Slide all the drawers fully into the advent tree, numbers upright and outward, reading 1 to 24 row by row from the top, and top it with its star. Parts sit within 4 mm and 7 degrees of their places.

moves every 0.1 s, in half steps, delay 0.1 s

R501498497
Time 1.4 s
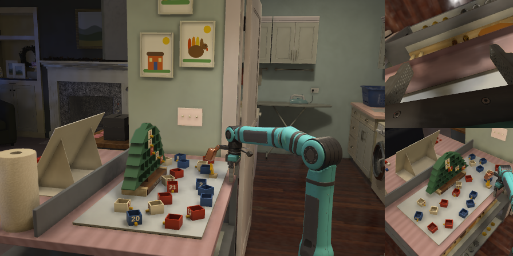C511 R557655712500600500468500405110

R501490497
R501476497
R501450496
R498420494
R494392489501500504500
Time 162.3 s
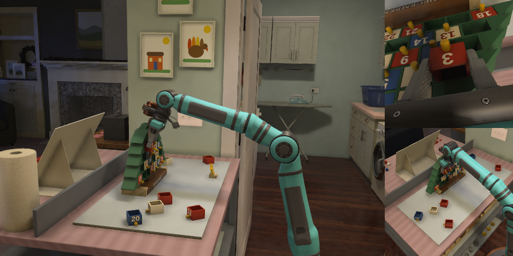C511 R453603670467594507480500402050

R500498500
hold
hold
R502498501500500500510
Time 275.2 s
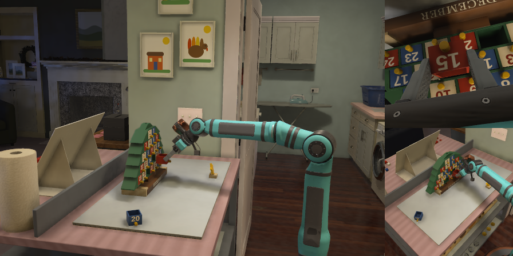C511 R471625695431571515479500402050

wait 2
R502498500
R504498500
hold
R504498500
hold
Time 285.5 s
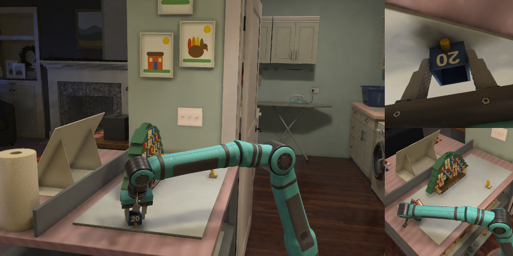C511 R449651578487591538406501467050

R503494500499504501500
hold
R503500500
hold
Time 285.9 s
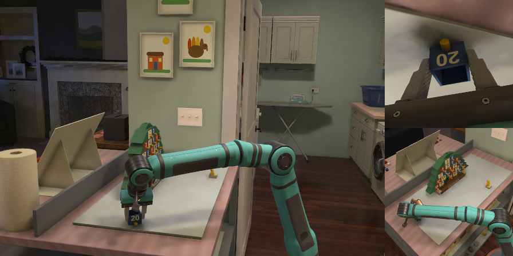C511 R449650578487592538405500468050

hold
hold
hold
R501496501500500500515
hold
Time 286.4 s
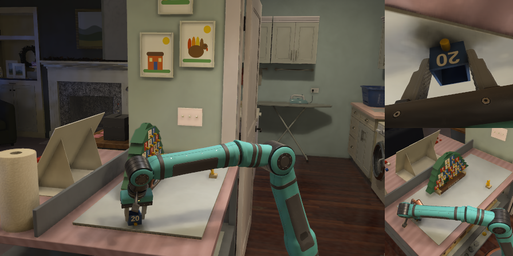C511 R449651578487592538405500469050

hold
hold
R503498500504500501500
R503498500513500504500
R503500500529500510500
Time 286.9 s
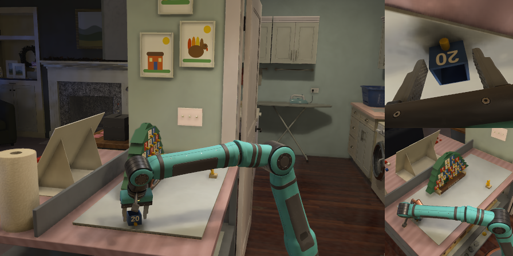C511 R449650578487591539405500469065

R503498503545500515500
R503498500550500517494
R502496501545500516500
R502496501532500510500
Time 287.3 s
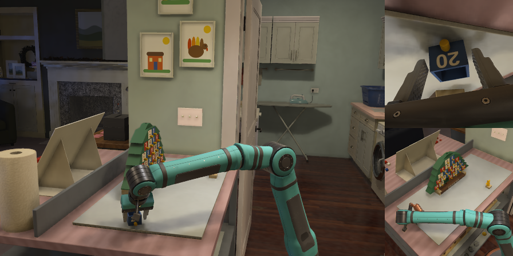C511 R449651578482580556405500469059

hold
R503498502506500502486
hold
hold
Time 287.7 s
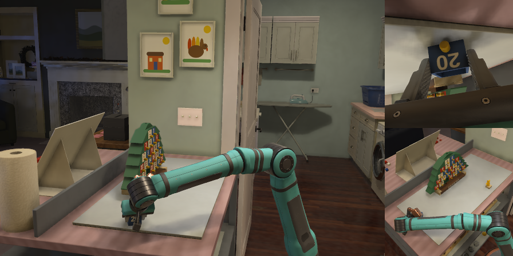C511 R449651578478571567405501469050

hold
R502498501500500500493
R502498501500500500504
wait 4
R502486504500496500500
R504476509500492500500
R510460530499484502500
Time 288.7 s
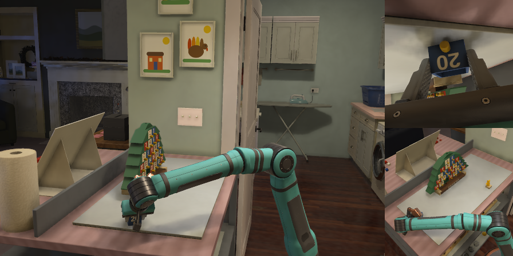C511 R449650578477571567406501467050

R515454555499476502500
R523456588499468502500
R529464613500462500500
R531474633500458500500
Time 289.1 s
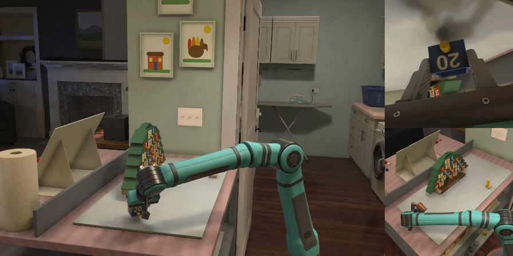C511 R452643590467571562412501452050

R533480644500456500500
R535484648499456501500
R536486650500456503500
R535486648501456502500
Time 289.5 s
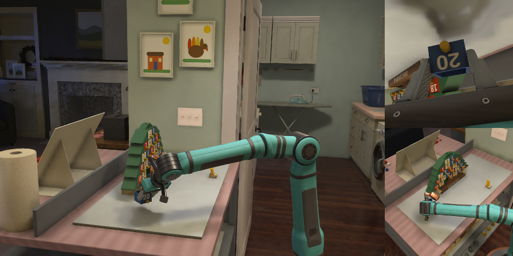C511 R457641614452572551427500432050

R536486648501456502500
R535486645500456500500
R534484646500458500500
R534484646501458502500
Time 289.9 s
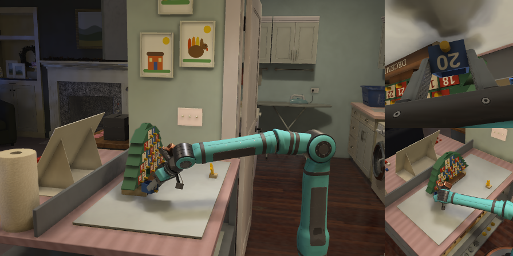C511 R462639638441572537447500415050

R534484645501460502500
R532486641500460502500
R525486632502462502500
R514488613502468502500
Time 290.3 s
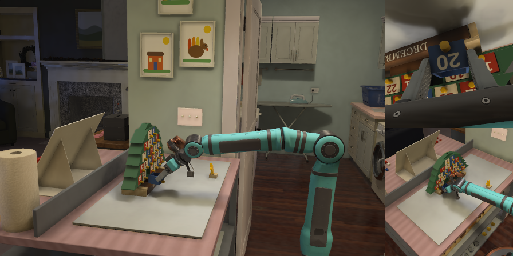C511 R467637662434572522468499405050

R504490588502476502500
R497492556502484500500
R494496530
R494498512
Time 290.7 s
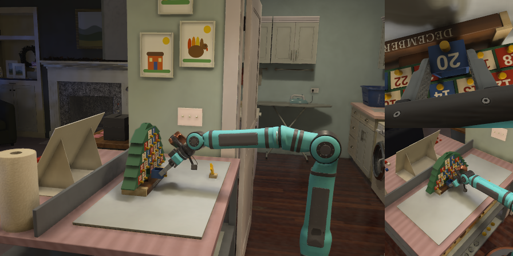C511 R467636674431571514479500402050

hold
hold
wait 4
R502498496
hold
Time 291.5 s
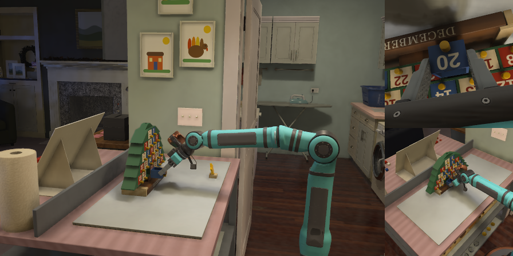C511 R466636675431571515479500402050

hold
hold
hold
R492496502
R484496505
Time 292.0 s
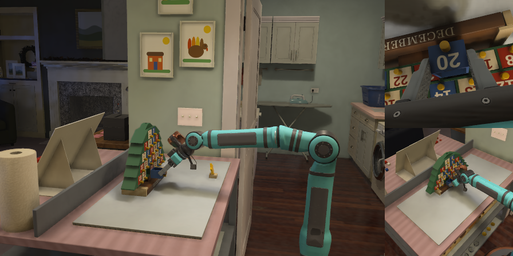C511 R466636674431571515479500402050

R476496505
R476498505
R480498503
R480498505
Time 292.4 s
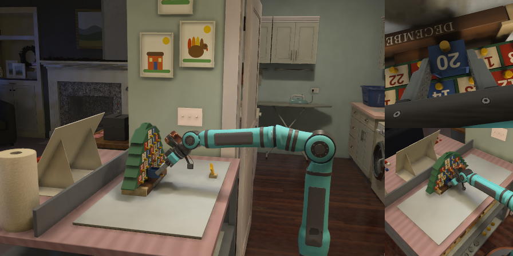C511 R462636675431571515479500402050

R472496507
R464496509
R460498509
R466498507
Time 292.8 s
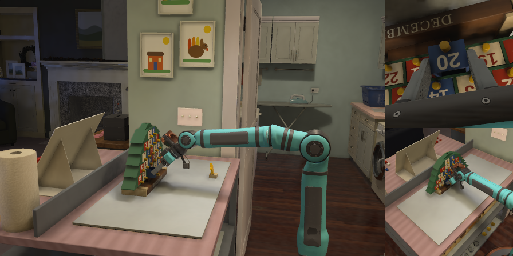C511 R457636676432571514480500402050

R480496503500500502500
hold
R500498500
hold
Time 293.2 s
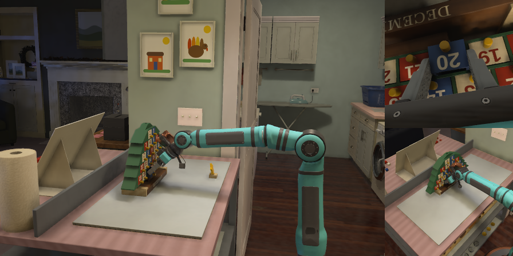C511 R453636677431571514480500402050

hold
R502498500500500500510
R502496500500500500508
hold
hold
